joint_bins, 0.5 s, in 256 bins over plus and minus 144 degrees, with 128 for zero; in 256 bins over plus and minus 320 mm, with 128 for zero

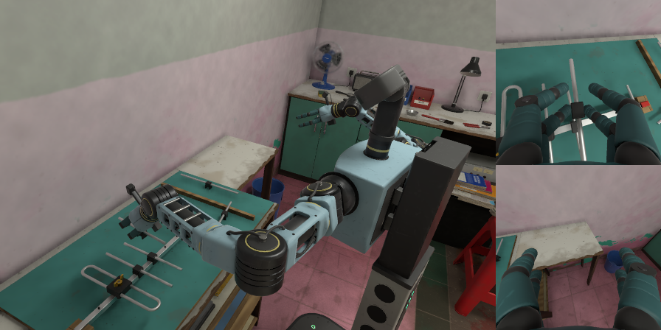R joints -24 69 46 130 61 -63 117, 502 -403 290, 87 0 -50, 0 -100 0, 112, tips 19 -66 131, 19 66 131, -19 66 131, -19 -66 131. L joints 71 102 -75 108 -84 43 -81, 492 481 168, 66 -11 -74, 1 -99 16, 27, tips 19 22 131, 19 -21 131, -19 -17 131, -19 15 130. Torso joints 611. Base. Camera -220 903 804, 55 -69 -47, -75 -66 9

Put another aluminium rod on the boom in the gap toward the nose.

128 128 128 128 128 128 129 255 128 128 128 128 128 128 128 128 128 128 128 128 128 128 128 127 128 128 127 62 128 128 128 128 128 128 128 128 128 128 128 128 128 121 104 128
